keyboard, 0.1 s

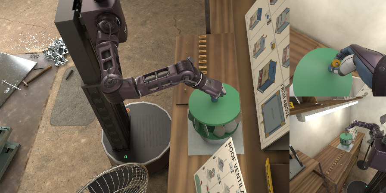R 85 1085 847, 5 98 19, 97 0 -23, 21, tips 14 23 104, 19 56 105, 5 56 104, -8 33 50, -18 33 45. Base. Camera 1356, -14 77 62, 98 18 0

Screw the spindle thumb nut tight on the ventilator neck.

> a1 f1 i2 e11 l2 x15 thumb 0 -5 2 index 0 2 1 middle 0 2 1
